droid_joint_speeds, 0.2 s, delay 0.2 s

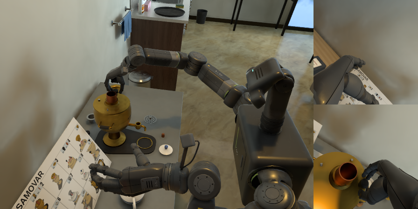R joints 113 45 -90 74 76 -73 36, 658 -310 284, -1 -1 -100, 99 -10 -1, 34, tips 15 22 124, 24 71 126, 7 71 125, -10 41 65, -21 39 59. L joints 66 46 -8 135 41 -97 117, 491 242 465, 73 -64 -24, -66 -75 -1, 96, tips 15 12 123, 21 -106 124, 4 -106 125, -13 -107 122, -28 -104 102. Torso joints 196. Base. Camera 362 611 921, 8 -80 -60, -99 -14 6

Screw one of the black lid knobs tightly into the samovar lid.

[-0.03, 0.00, 0.05, -0.05, 0.08, 0.00, -0.24, 0.64, 0.000, 0.000, 0.000, 0.000, 0.000, 0.000, 0.000, 0.000, 0.000, 0.000, 0.000, 0.000, 0.000, 0.000, 0.000, 0.00, 0.00, 0.00, 0.00, 0.00, 0.00, 0.00, 0.00, 0.000, 0.000, 0.000, 0.000, 0.000, 0.000, 0.000, 0.000, 0.000, 0.000, 0.000, 0.000, 0.000, 0.000, 0.000, 0.000, 0.000, 0.000, 0.00]
